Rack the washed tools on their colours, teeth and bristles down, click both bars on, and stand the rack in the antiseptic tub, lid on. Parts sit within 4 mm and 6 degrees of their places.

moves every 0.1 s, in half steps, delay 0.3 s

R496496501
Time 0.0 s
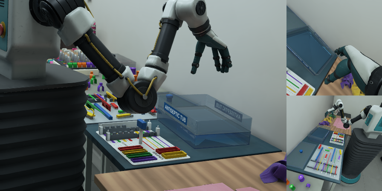C514 R557570629500600500581500559096t515488623i521606624m504606625r487607622l472604602e501586589

hold
Ri501500500r500489501l500498501
R498496501i502500500m501500500r500458494l502476507
Ri502500500m502500500r502437467l506446496
Rm502500500r503451448l507440468
Rl505463455
Rl501490466
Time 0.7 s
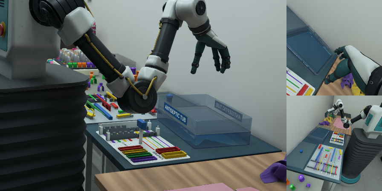C514 R557570629500600500581500559096t515488623i523605624m505606625r488561612l474575609e501586588

Rl500500486
Rr500500498l500502495
R496492501r500501496l500501497
R496478501e499482496
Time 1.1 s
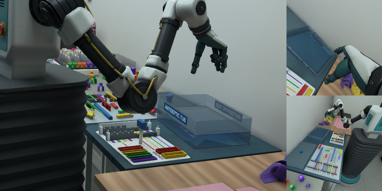C514 R557570629500600500581500559096t515488623i523606624m506606625r490540571l479538564e501586588

R496460501r500500498e498462494
R496442501r500500499e499446496
R496440501e502444499
R498448501e500450497
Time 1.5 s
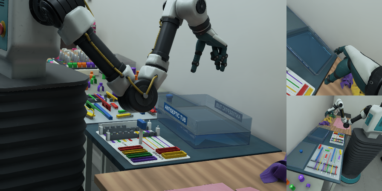C514 R557566629500600500581500559096t515488623i523606624m506606625r490540567l478539560e501582589

R498454501e498454494
R498456501e496456493
R497456500e496456493
R496462501e495460491
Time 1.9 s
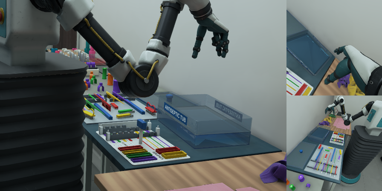C514 R557555629500600500581500559096t515488623i523606624m506606625r490540566l478539560e501572590

R496472501e490468488
hold
hold
hold
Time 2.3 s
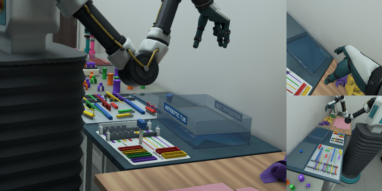C514 R557548629500600500581500559096t515488623i523606624m506606625r490540566l478539560e500564589

hold
hold
hold
B499503505
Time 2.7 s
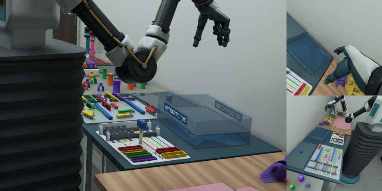C514 R557548629500600500581500559096t515488623i523606624m506606625r490540566l478539560e499563589

B498510516
B496519529
B493527542
B491534554
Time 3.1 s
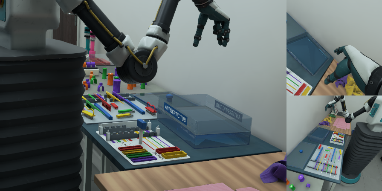C514 R556548632499600500580500560096t515488623i523606624m506606625r490540566l478539560e499563592

B489540564
B488544572
B486547576
B486548579
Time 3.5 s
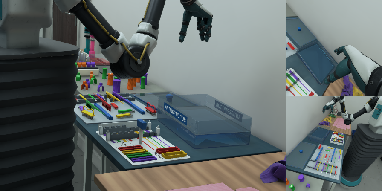C514 R541548662500600500570500572096t515488623i523606624m506606625r490540566l478539560e490564614

B486549579
B486547577
B487545572
B489539564
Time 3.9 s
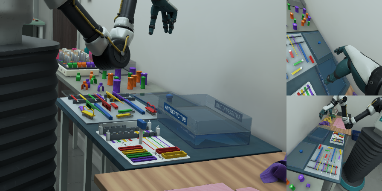C514 R515548696500600500554500584096t515488623i523606624m506606625r490540566l478539560e478563634

B491534555
B493527544
B495520532
B497511518
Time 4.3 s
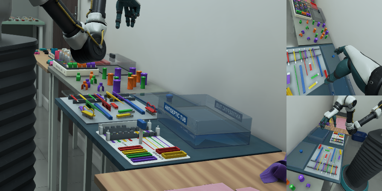C514 R479548727500600500535500594096t515488623i523606624m506606625r490540566l478539560e454563661

hold
hold
hold
hold
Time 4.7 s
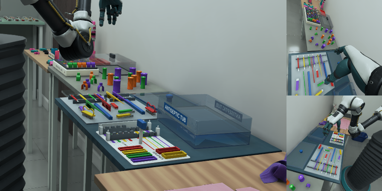C514 R467548734500600500529500596096t515488623i523606624m506606625r490540566l478539560e446563667

hold
hold
hold
hold
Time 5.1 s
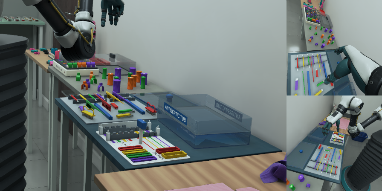C514 R469548734500600500529500596096t515488623i523606624m506606625r490540566l478539560e446563667

hold
R499502498500502500500t500504501i500494501m500495500
R496510498500504500500t500512501i500485501m500488500
R495520497500508500500t500512501i500486501m500488500
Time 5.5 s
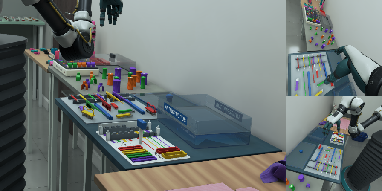C514 R468548734500600500529500596096t515488623i523606624m506606625r490540566l478539560e446563668

R496530495500512500500t500513500i501489500m500488500
R498542494500516500500t500512500i501489500m500488500
R499552493499518498500t500513500i500489500m500488500
R501556492499520498500t500513500i500489500m500488500
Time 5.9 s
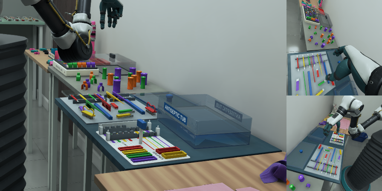C514 R468552734499600500534500594074t515502624i523589626m506593625r490540566l478539560e443566666

R499558493500522500500t500511500i500488500m500488500
R499558493500522500500t500510500i500487500m500488500
R499556493498520501500t500509500i500487500m500488500
R499556493497520500500t500510500i500493500m500488500
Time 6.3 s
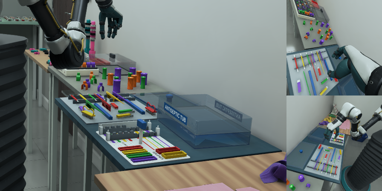C514 R469564732499600499546501589043t515517624i524575626m506577625r490540566l478539560e437572661

R501558494499520498500t500510500i500494500m500495500
R501558494500520500500t500504500m500495500
R499556493500520500500t500504500
R499556493500522500500t500503499i499498499m500497499l501500499
